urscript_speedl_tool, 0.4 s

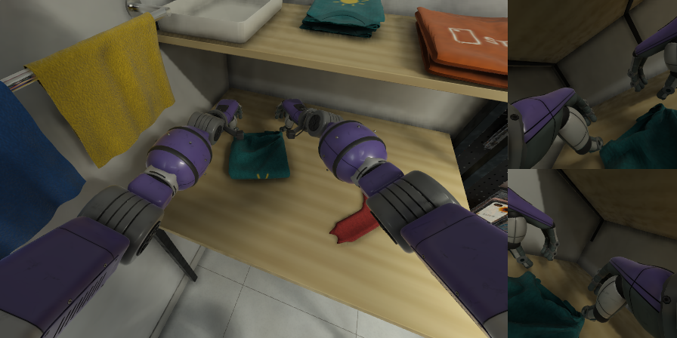R 91 472 605, -26 87 42, -23 -48 85, 30, tips 15 24 125, 21 69 125, 4 69 126, -13 70 121. L -56 470 603, 18 87 46, -14 48 -87, 30, tips 15 -24 124, 21 -69 125, 4 -70 126, -12 -70 122. Base. Head 0 50. Camera 1343, 0 77 64, 100 0 0

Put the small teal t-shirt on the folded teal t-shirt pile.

speedl(in_tool([0.000, 0.001, -0.011, 0.02, -0.02, 0.00]), a=5) # right
rq_move(175) # right
set_thumb([0.000, 0.000, 0.000]) # right
set_index([0.000, 0.000, 0.000]) # right
set_middle([0.000, 0.000, 0.000]) # right
set_ring([0.000, 0.000, 0.000]) # right
speedl(in_tool([0.000, -0.002, -0.010, -0.02, 0.00, 0.00]), a=5) # left
rq_move(174) # left
set_thumb([0.000, 0.000, 0.000]) # left
set_index([0.000, 0.000, 0.000]) # left
set_middle([0.000, 0.000, 0.000]) # left
set_ring([0.000, 0.000, 0.000]) # left
set_base([0.000, 0.000, 0.000])
set_head([0.00, 0.00])
